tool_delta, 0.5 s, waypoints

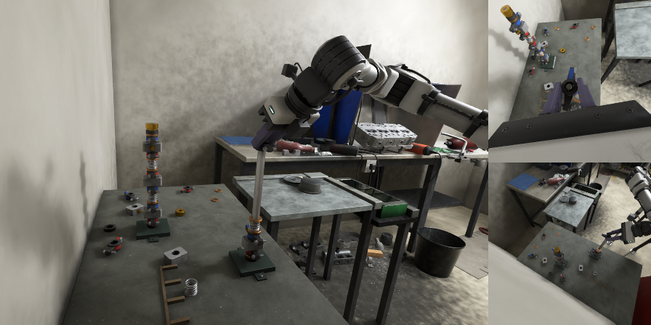R 50 99 581, -43 71 56, 79 0 61, 28. Base. Camera 1167, 2 25 97, 100 -8 0

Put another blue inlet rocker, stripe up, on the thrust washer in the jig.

R423500576500499500472
